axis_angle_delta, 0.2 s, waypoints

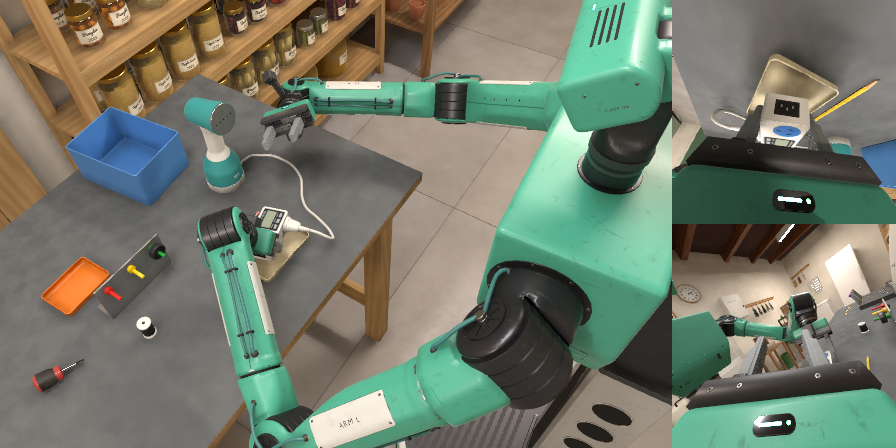R 656 -47 1050, -40 88 26, 81 47 -34, 52. L 611 116 907, 11 -49 -87, 97 23 -1, 58. Base. Camera 83 603 1863, 35 -50 -79, -86 -51 -5

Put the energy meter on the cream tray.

right position: 0.0 0.0 0.0; rotation: -0.84 -0.54 0.00 0.4
left position: 0.0 0.1 -1.0; rotation: -0.09 -0.95 -0.30 0.2; gripper: 4.8
base: 0.0 0.1 0.0
